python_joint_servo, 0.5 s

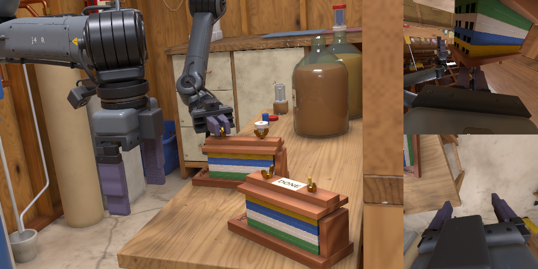R joints -39 -1 6 131 57 -94 -63, 170 -340 872, 0 0 -100, 0 -100 0, 94. L joints -11 43 -82 88 36 43 20, 151 67 846, 53 -85 1, 85 53 2, 13. Torso joints 619. Base. Camera 495 -854 1111, -38 89 -27, 93 36 -10
right.servo_j([-0.676, -0.019, 0.106, 2.279, 0.999, -1.633, -1.093])
right.gripper.move(0.094)
left.servo_j([-0.188, 0.758, -1.423, 1.537, 0.636, 0.754, 0.345])
left.gripper.move(0.013)
torso.move(0.619)
base.move(0.000, 0.000, 0.000)

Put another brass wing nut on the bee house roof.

right.servo_j([-0.678, -0.020, 0.107, 2.280, 1.000, -1.633, -1.094])
left.servo_j([-0.196, 0.753, -1.421, 1.523, 0.641, 0.764, 0.345])
left.gripper.move(0.000)
